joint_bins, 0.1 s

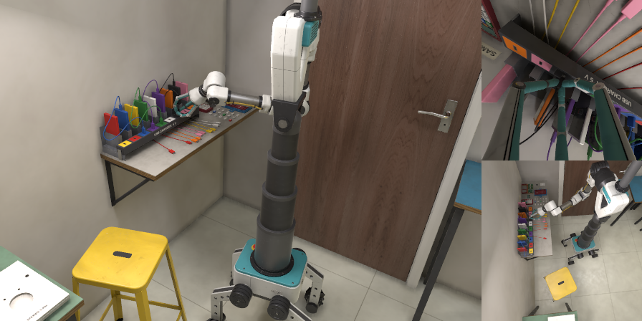R joints -3 17 -20 109 -15 -61 -51, 587 -268 907, 73 -15 -67, 18 98 -2, 3, tips 0 -12 199, 4 3 197, -6 3 197. Torso joints 521. Base. Camera -278 1327 1737, 27 -81 -52, -94 -34 4

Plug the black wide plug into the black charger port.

128 128 128 127 128 129 128 76 128 128 128 126 126 126 130 127 126 128 128 128 128
